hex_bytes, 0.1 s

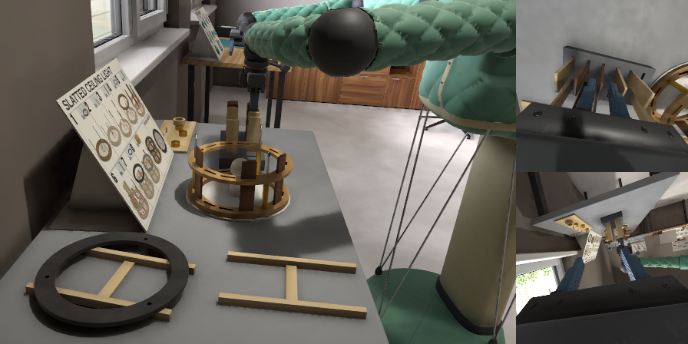R -43 286 1740, -8 42 -90, 100 -1 -9, 66. L 15 375 1262, 1 100 0, 6 0 -100, 24. Camera 1259, 3 41 91, 100 -8 0

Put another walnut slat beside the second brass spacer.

80080080080080080065A7FA8017FE7FA807800FFF
